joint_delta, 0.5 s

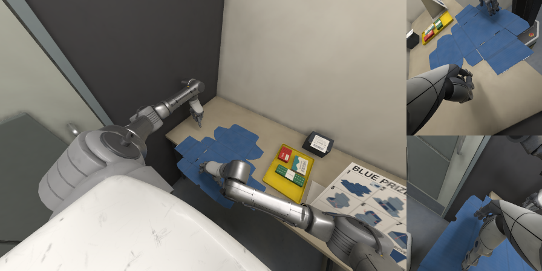R joints 49 13 -90 106 34 -50 21, 357 203 825, 0 2 -100, 0 100 2, 104, tips 9 -10 133, 25 113 135, 6 113 135, -11 113 131. L joints 32 48 -15 68 67 -93 -84, 609 544 864, -1 37 -93, -2 93 37, 0, tips 28 -86 100, 26 -128 128, 5 -63 127, -14 -63 128. Torso joints 812. Base. Head 39 50. Camera 116 52 1507, 50 41 -77, 63 -78 0

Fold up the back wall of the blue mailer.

R484481489453492526485500t500500500i500499500r500500500 L512478482441493533454500t501496494i501492495m501519485r503521487 B500500500
